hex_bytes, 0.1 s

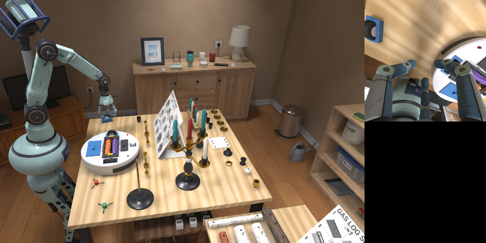R -477 917 1520, 0 100 -3, 24 -3 -97, 46, tips 0 -31 147, 27 15 147, -27 15 147. Base. Camera 1080, 1 53 85, 100 -2 0

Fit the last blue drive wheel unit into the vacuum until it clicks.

7E86D67F67FF7FE7BAAD5800800800800800800800800800800800800
